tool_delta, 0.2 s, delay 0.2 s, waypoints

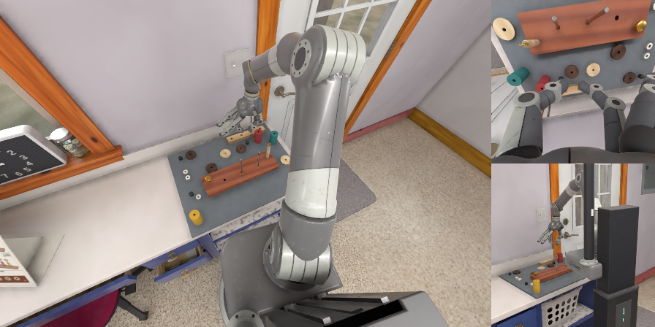R 4 664 658, -10 99 -4, -96 -11 -25, 17, tips 0 -21 176, 30 123 158, 0 19 178, -30 124 157. Base. Head -15 56. Camera 1662, 0 83 57, 100 0 0

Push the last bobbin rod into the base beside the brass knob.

R414458506500499501501t500499500i500502498m500501500r500500500 B500500500 E501500
